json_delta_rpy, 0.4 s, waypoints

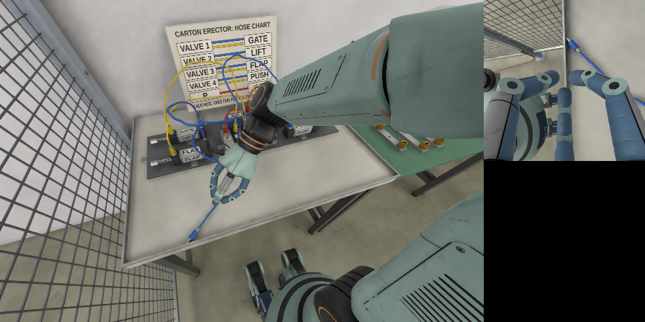R 254 186 145, -29 59 -75, 69 -42 -59, 15, tips 0 -16 147, 13 8 146, -13 8 147. Base. Head -17 53. Camera 51 188 553, 58 -18 -80, -29 -96 0

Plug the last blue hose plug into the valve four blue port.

{"arm": {"position": {"x": -9.7, "y": 74.1, "z": -99.3}, "rotation": {"roll": -5.5, "pitch": 17.1, "yaw": -7.0}, "thumb": {"thumb_x": 0.0, "thumb_y": 0.1, "thumb_z": 0.0}, "index": {"index_x": 0.1, "index_y": 0.0, "index_z": 0.0}, "middle": {"middle_x": 0.3, "middle_y": -0.1, "middle_z": -0.1}}, "base": {"forward": 0.2, "left": 0.1, "turn_left": 0.0}}
